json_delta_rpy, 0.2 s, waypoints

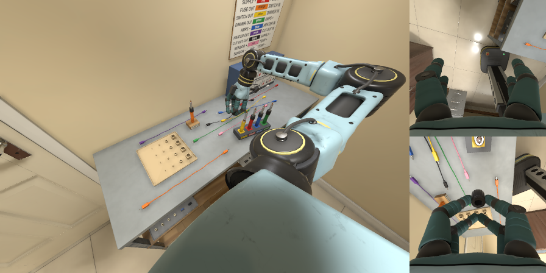R 315 -538 208, 13 22 -97, -86 51 0, 17, tips 19 -15 130, 19 18 131, -19 6 128, -19 -5 128. L 390 269 328, 0 0 -100, 0 -100 0, 112, tips 19 66 131, 19 -66 131, -19 -66 131, -19 66 131. Base. Head -52 50. Camera 100 -62 618, 40 -51 -76, -78 -62 0

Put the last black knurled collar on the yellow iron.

{"right": {"position": {"x": -26.1, "y": -39.0, "z": 12.5}, "rotation": {"roll": -0.2, "pitch": 0.4, "yaw": 7.0}, "grip": 0.02, "thumb": {"thumb_x": 0.0, "thumb_y": 15.2, "thumb_z": -5.9}, "index": {"index_x": 0.0, "index_y": -24.1, "index_z": -10.3}, "middle": {"middle_x": 0.0, "middle_y": -11.8, "middle_z": -6.7}, "ring": {"ring_x": 0.0, "ring_y": 12.5, "ring_z": -6.3}}, "left": {"position": {"x": 0.1, "y": 0.1, "z": -0.1}}, "base": {"forward": 0.0, "left": -0.1, "turn_left": 0.0}, "head": {"pan": 0.1, "tilt": 0.0}}
